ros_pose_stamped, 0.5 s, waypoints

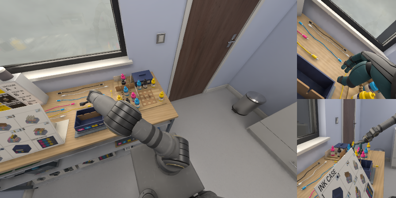R 552 326 146, 14 16 -98, 99 -4 13, 19, tips 13 23 105, 20 55 105, 6 55 106. Base. Camera 11 134 710, 60 -21 -78, -33 -94 0
pose: {position: {x: 0.5523, y: 0.3255, z: 0.1465}, orientation: {x: -0.715, y: -0.691, z: -0.106, w: 0.012}}
gripper: {position: 0.0195}
thumb: {thumb_x: 0.0131, thumb_y: 0.0228, thumb_z: 0.1046}
index: {index_x: 0.0205, index_y: 0.0547, index_z: 0.1053}
middle: {middle_x: 0.0057, middle_y: 0.0552, middle_z: 0.1056}
base: {forward: 0.0000, left: 0.0000, turn_left: 0.000}

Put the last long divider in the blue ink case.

pose: {position: {x: 0.6835, y: 0.1528, z: 0.1487}, orientation: {x: -0.719, y: -0.690, z: -0.077, w: -0.035}}
gripper: {position: 0.0188}
thumb: {thumb_x: 0.0132, thumb_y: 0.0232, thumb_z: 0.1048}
index: {index_x: 0.0205, index_y: 0.0552, index_z: 0.1053}
middle: {middle_x: 0.0052, middle_y: 0.0552, middle_z: 0.1056}
base: {forward: 0.0001, left: 0.0001, turn_left: 0.000}
